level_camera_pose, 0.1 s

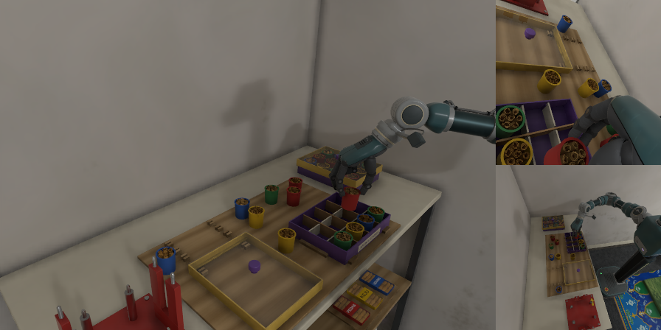R 263 426 762, -1 100 1, -100 -1 1, 36, tips 15 20 125, 24 71 126, 7 71 125, -10 41 58, -21 40 53. Base. Camera 1412, 1 43 90, 100 -2 0
R566606441499600501400499501036t500500500i500500500m500500500r500500500l500500500 B500500500

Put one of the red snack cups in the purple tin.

R573607451500600501400500501021t501508499i499495499m500497499l500501499
